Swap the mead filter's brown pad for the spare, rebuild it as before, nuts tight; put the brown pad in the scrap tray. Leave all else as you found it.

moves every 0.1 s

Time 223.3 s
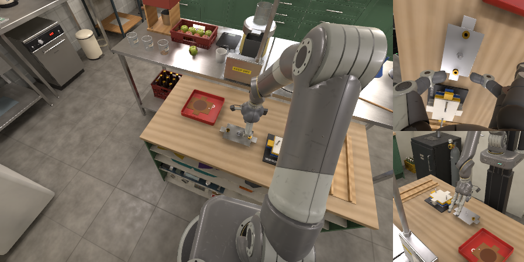C557 R561688382501600501517499599049t500463659i530625657m500535661r470623659e555544317

R497516502
R500509500
hold
hold
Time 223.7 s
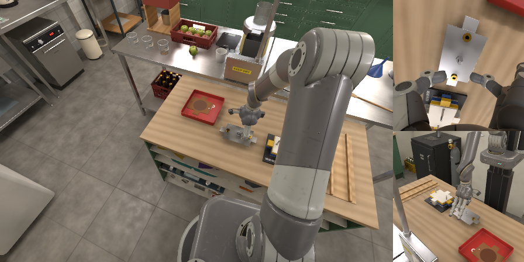C557 R561693382500600501515499599049t500463659i530625657m500535661r470623659e556547320

R500500500
hold
Rt500498502i500498501m500502502r500501499
Rt500487512i500490508m500514511r500493505
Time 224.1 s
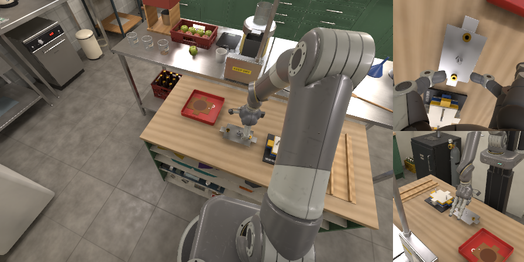C557 R561693382500600501515499599052t500461660i530623658m500536662r470622659e556547320

Rt500466519i500479515m500534518r500483512
Rt500456516i500473518m500542515r500475516
Rt500462507i500475514m500535506r500482510
Rr500492503
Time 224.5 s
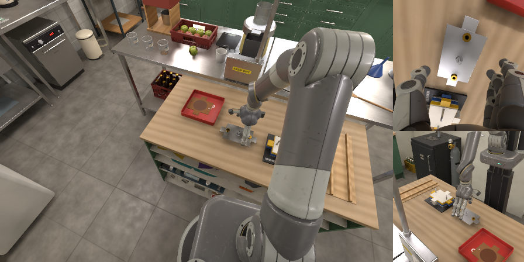C557 R561693382500600501515499599135t500420679i530598675m500579680r470594678e556547320

Rt500487497m500511498
Rm500507499
Rr500506496
Rt500499497i500500499m500507498r500507497
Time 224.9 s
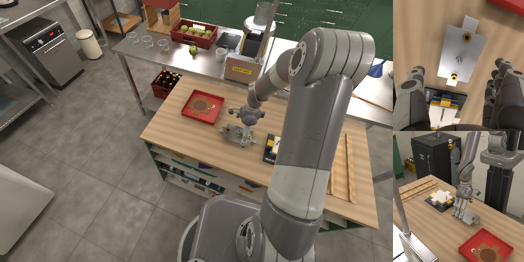C557 R561693382500600501515499599152t500408676i530591678m500591678r470589681e556547320

Rt500497497
Ri500499499r500507496
Rt500500499i500497500r500507496
Rt500502500i500496500r500507496
Ri500495501
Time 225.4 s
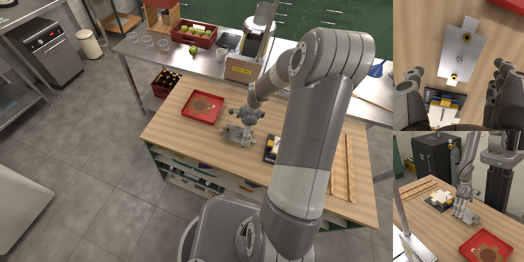C557 R561693382500600501515499599152t500409674i530587677m500595676r470593679e556547320

Rt500503501i500494501
Rt500503501i500494501r500507497
Ri500494500r500507496
Rt500503500i500495500r500507496
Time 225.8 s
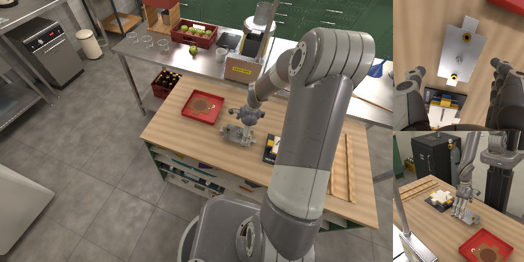C557 R561693382500600501515499599152t500411675i530579678m500595676r470599675e556547320

Ri500495500r500503498
Rt500503500i500496500r500500499
Rt500504501
R500501500500499500500t500505501r500497501
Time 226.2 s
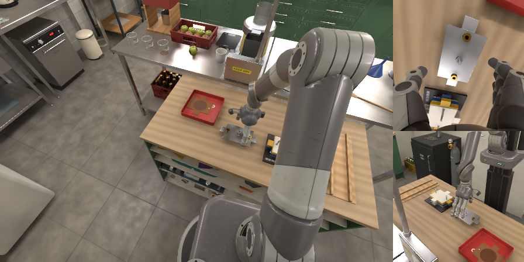C557 R561693382500600501515499599152t500415675i530575678m500595676r470600674e556547320

R500503501t500505501r500493503
R499506502t500505500r500493503
R499507501t500505500r500494502
R500507500t500505500r500495501
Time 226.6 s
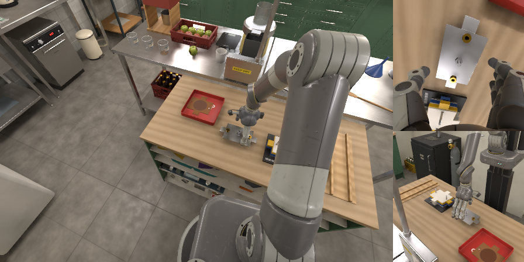C557 R560695383500600501514499599151t500421676i530575678m500595676r470592677e556548321

R500507500t500505500r500495501
R500507501t500505500r500494501
R500507500t500504500r500493502
R500507500r500493501
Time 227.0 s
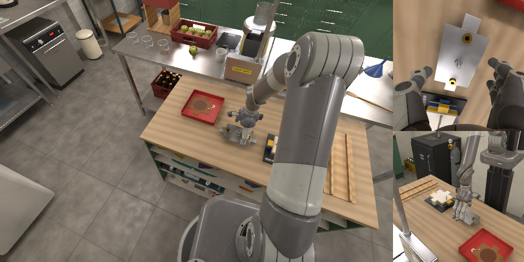C557 R560699383500600501514499599145t500427676i530575678m500595676r470585679e556550323

R500507499r500494501
R500507500r500494501
R500507500t500499500r500494500
R500507500r500494500
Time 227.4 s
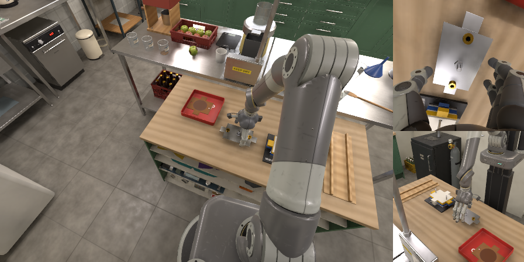C557 R560702383500600501514499599145t500427676i530575678m500595676r470576680e556552325

R500507500r500495500
R500507500t500499500r500494500
R500506500r500494500
R500505500t500499500r500494500
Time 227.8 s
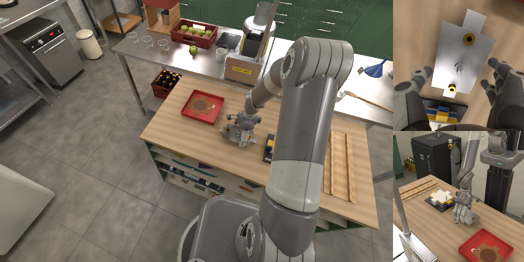C557 R560705383500600501514499599146t500426676i530575678m500595676r470569680e556554326

R501504500r500495499
R501505500r500495499
R500505499r500495499
R500503499r500495499
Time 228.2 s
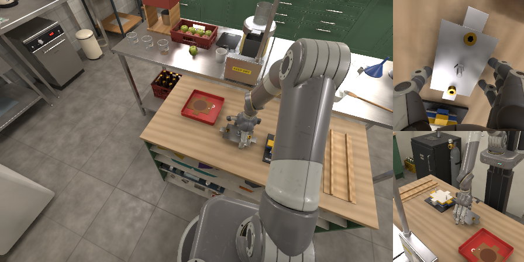C557 R560707383500600501514499599147t500425676i530575678m500595676r470563679e557556327

R500501500
hold
hold
Rt500509500i500491500r500490500
Rt500525503i500482502r500483500
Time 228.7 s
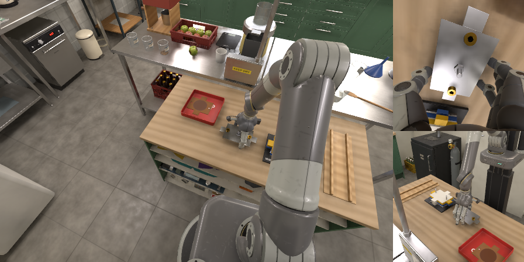C557 R561707383500600501514499599143t500429676i530570678m500595676r470556678e557556327

Rt500527503i500482502r500484500
Rt500527502i500482501r500484499
Rt500528502r500482499
Ri500482501
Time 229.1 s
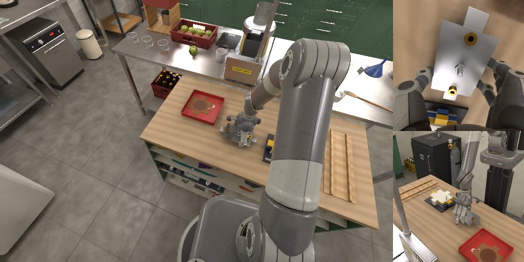C557 R560707383500600501514499599139t500433679i530569678m500595676r470554678e557556327

hold
Rt500528501
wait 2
R500498500
R500495500
R500490501
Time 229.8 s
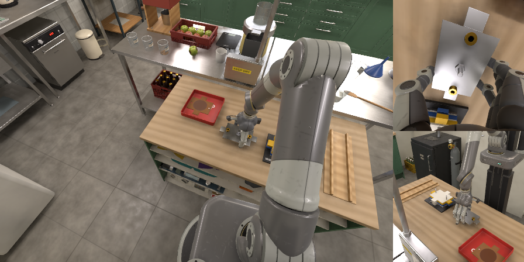C557 R560706383500600501514499599138t500434679i530570678m500595676r470555679e556555327

R500484500
R500476500
R500467500
R501464499
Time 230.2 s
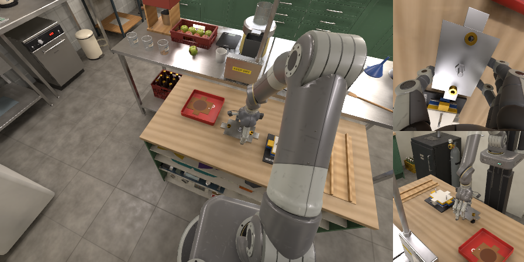C557 R561695383501600502514498599138t500434679i530570678m500595676r470555679e556549322

R503465498
R509469496
R517472493
R529479487
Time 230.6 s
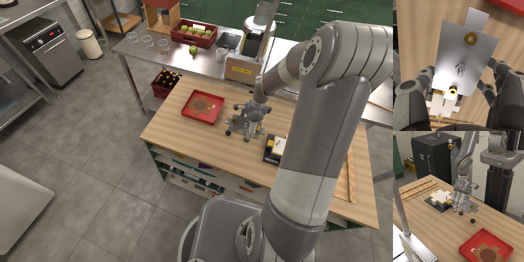C557 R566682381501600502514498599138t500434679i530570678m500595676r470555679e557541313

R539485483
R546491481
R548496479
R549498478
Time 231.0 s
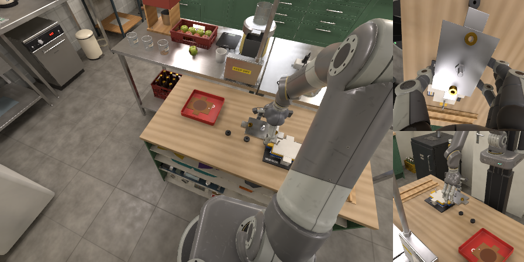C557 R587680372500600501514499599138t500434679i530570678m500595676r470555679e565538307

R548498479e526501488
R548498479e526502488
R549499479e523503490
R547500480
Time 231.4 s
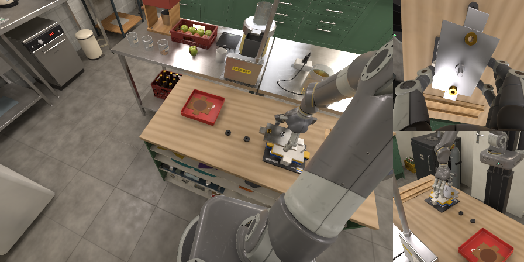C557 R608680363500600501514499599138t500434679i530570678m500595676r470555679e576539302

R542502481
R532505485500501500500
R521507491
R510508496
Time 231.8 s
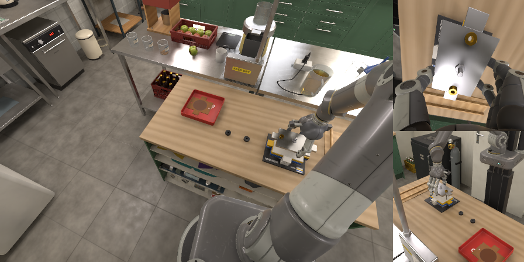C557 R621683357500600501515499599138t500434679i530570678m500595676r470555679e584541300

R503507499
R500503499
hold
hold
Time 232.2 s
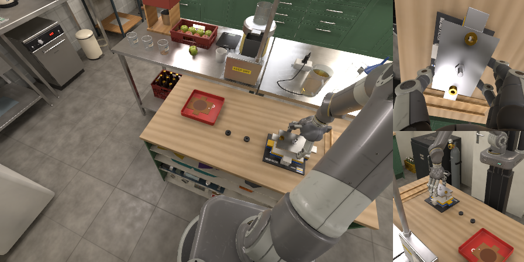C557 R622685357500600501515499599138t500434679i530570678m500595676r470555679e585542301

R499498500
hold
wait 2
R500500499499500501500
R500503499499499502500
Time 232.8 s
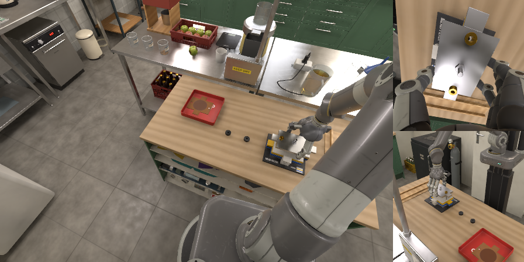C557 R622686357500600500515500599138t500434679i530570678m500595676r470555679e585543302

R501504500499499502500
R501503500
R500502499
R499502499
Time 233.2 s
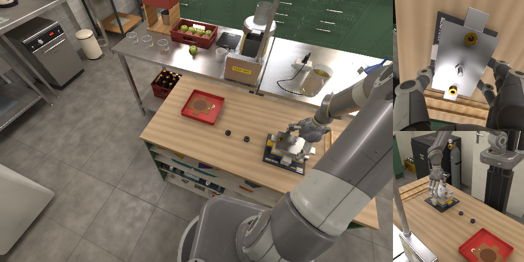C557 R622688357498600499514501599138t500434679i530570678m500595676r470555679e587545303

hold
hold
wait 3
R501499500
R501501500
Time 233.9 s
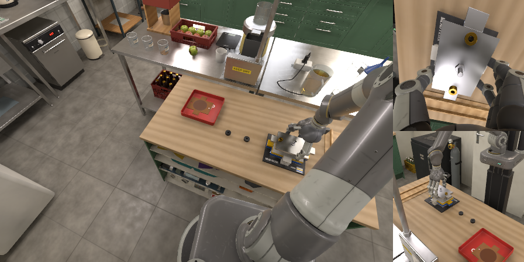C557 R622689357498600499514501599138t500434679i530570678m500595676r470555679e587545303

R500503500
R500503500
R499503500
R499502499
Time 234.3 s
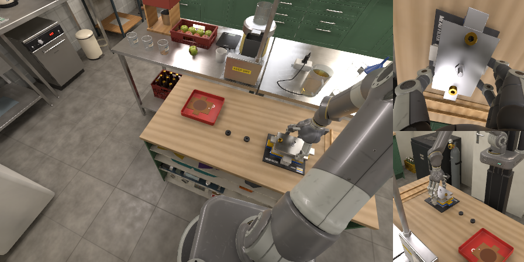C557 R622691357499600500514501599138t500434679i530570679m500595676r470555679e588546304

R499501499
hold
hold
hold
hold
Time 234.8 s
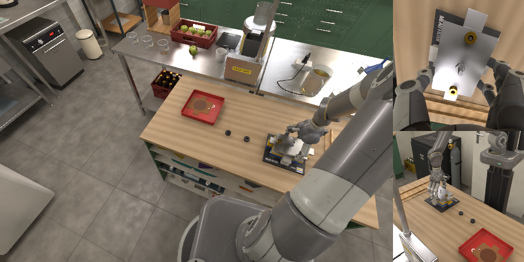C557 R622692357498600499514501599138t500434680i530570678m500595676r470555679e588547304

R501499500501501502500
R501501500501501503500
R501503499501501503500
R500504499501501503500
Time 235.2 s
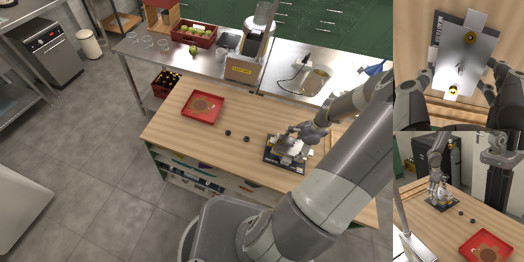C557 R622693357495600501515500599138t500434680i530570678m500595676r470555679e590548304

R499506500
R500506500
R500505500
R500502500
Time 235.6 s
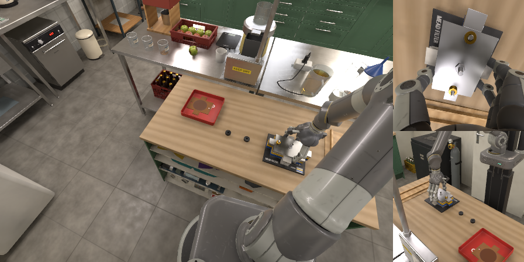C557 R622697357494600501516500599138t500434680i530570678m500595676r470555679e592550305

R500500500
hold
hold
Rt500486493i500507500r500507500
Rt500487494r500511500
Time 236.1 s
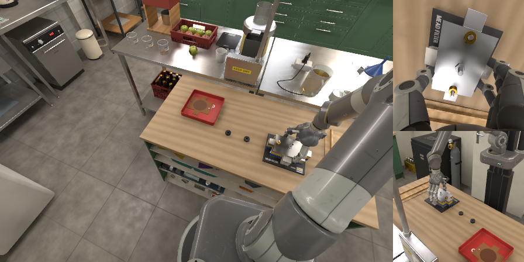C557 R622697357494600501515500599139t500433679i530570679m500595676r470556679e592550305

Rt500487493i500508499r500514499
R500502499500500500500t500491496i500504499r500506499
Rt500499501i500499500r500497500
Rt500503502r500494500
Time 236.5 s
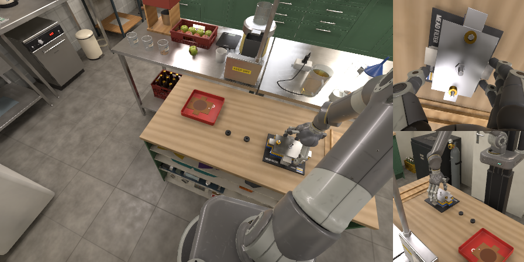C557 R622697357494600501516500599151t500421674i530576678m500595676r470564678e593550305

Rt500504503r500495500
hold
hold
R500495500
R499490500t500501500
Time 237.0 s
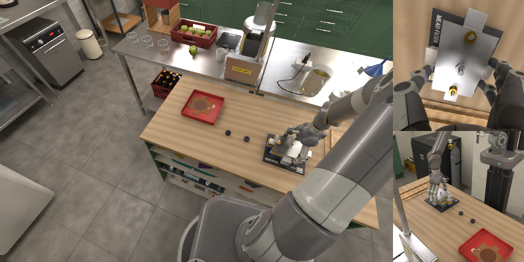C557 R622696357494600501516500599148t500424676i530575678m500595676r470561678e592550305

R499488500
R500489500
R500494500
hold
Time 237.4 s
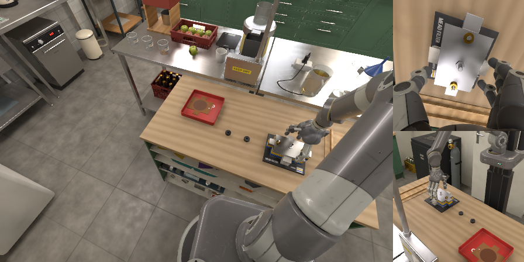C557 R622692357494600501516500599147t500425676i530575678m500595676r470561678e591548303

hold
R500494500t500501500i500497500m500491502r500496500
R500488500t500509500i500489500m500483502r500488500
R500482500i500489500r500488500
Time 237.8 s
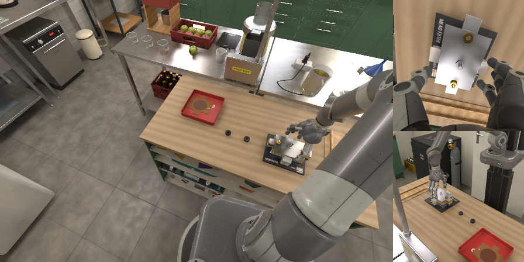C557 R622689357494600501516500599136t500427676i530571678m500586678r470557678e590546302

R499478500500499500500t500508500i500489500m500489500r500488500
R493479503500494500500t500505500i500489500m500489500r500488500
R483484506500488500500t500504500i500489500m500489500r500488500
R469489513500478499500t500506500i500489500m500489500r500488500
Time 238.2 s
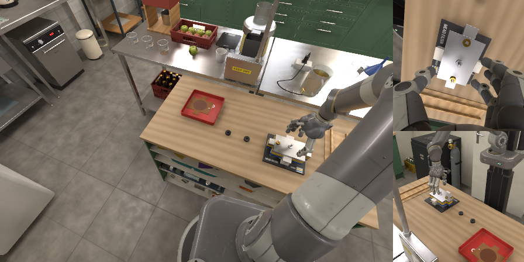C557 R618681358494600501506499600113t500435676i530557678m500571678r470542678e586541299

R456493519500469499500t500509500i500489500m500489500r500495500
R447496522500463499500t500510500i500488500m500489500r500495500
R443499523500460499500t500510500i500488500m500489500r500496500
R442500524500458499500t500510500i500488500m500489500
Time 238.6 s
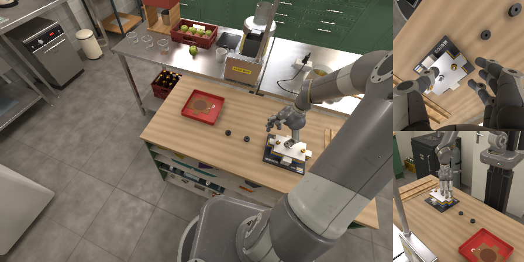C557 R596679367496600499453500588090t500444676i530544678m500558678r470535678e579540301

R441500524500458499500t500511500i500489500m500489500
R441500525501458499500t500512500i500494500m500488500
R442500524501458500500t500512500i500496500m500488500
R445501522501460500500t500512500m500488500
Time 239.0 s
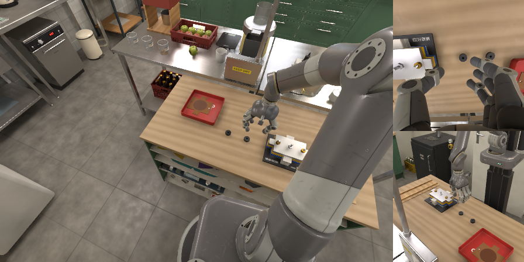C557 R570679378499600498408500540064t500457676i530534678m500544678r470533678e572542308

R449503521501462500500t500505500m500489500
R455509518501462500500t500505500m500494500
R463518514501462501500t500501500i500499500m500499500
R473527512501462501500t500506498i500497499m500499499r500497499
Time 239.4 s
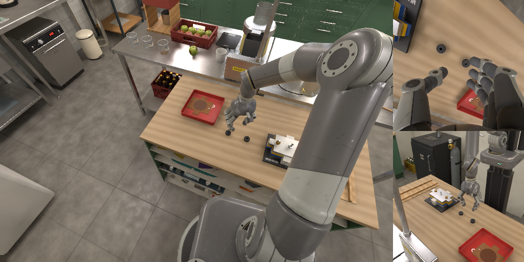C557 R550683386501600499402500481048t500463676i530533678m500535679r470533678e569548317

R482534508501463501500t500501500i500499500r500499500
R489535504501468501500t500501500m500498500r500501500
R494531502501474500500i500501500
R498522501501482500500r500501500
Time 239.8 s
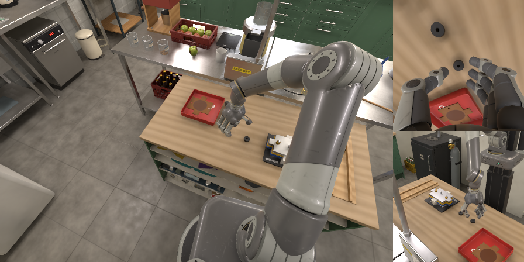C557 R544698388500600499423500436046t500465676i530532678m500534678r470532678e571558325

R500514500501489500500m500499500
R500506499
R500501499500499500500
hold
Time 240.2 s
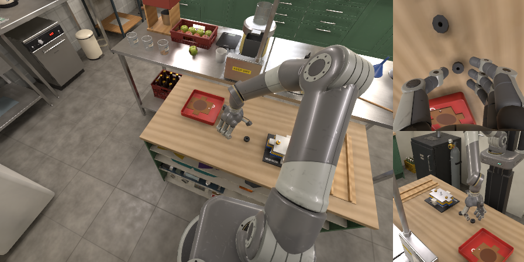C557 R544702388500600500430500429045t500465676i530532678m500533678r470532678e571561327

hold
hold
R500504501
R500508502500501500500
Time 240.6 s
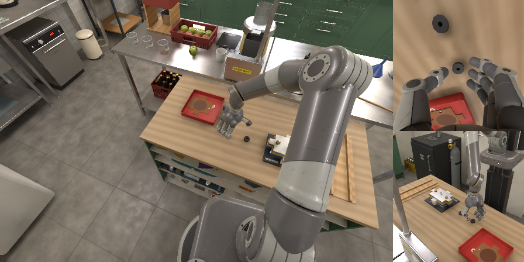C557 R544703389500600500430500429045t500465676i530532678m500533678r470532678e571561328

R500512502
R500513501
R500511500
R500509500
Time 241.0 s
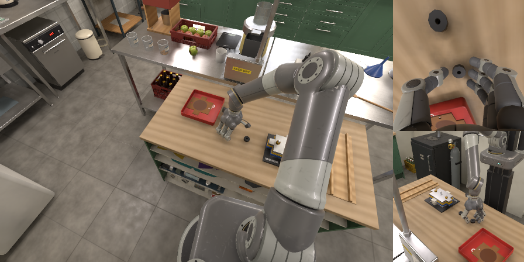C557 R544708389500600499429500429045t500465676i530532678m500533678r470532678e571565330

R500505500
hold
hold
hold
R500500500t500504500i500496500m500496500r500496500
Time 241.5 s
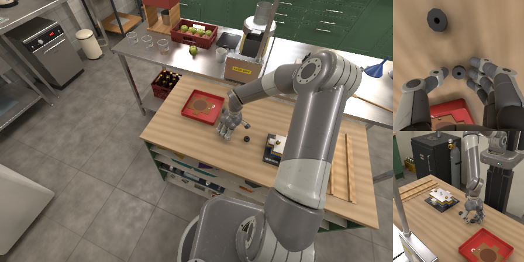C557 R544709389500600500429500429045t500465676i530532678m500533678r470532678e571566331

Rt500512500i500489500m500489500r500489500
Rt500507498i500496499m500496499r500497499
Rt500502500i500498500m500498500r500498500
Rt500501500i500499500m500498500r500499500
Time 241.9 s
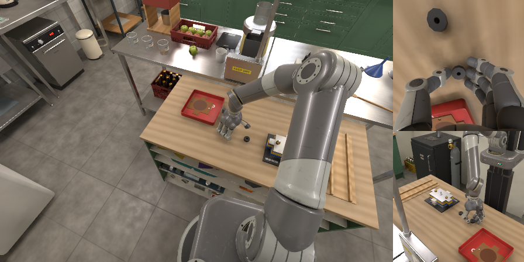C557 R544709389500600500429500429032t500472675i530526678m500527678r470527678e571566331

Rt500512497i500493499m500492499r500493499
Rt500523491i500487496m500486496r500487496
Rt500528488i500485495m500484494r500485495
Rt500523490m500481493
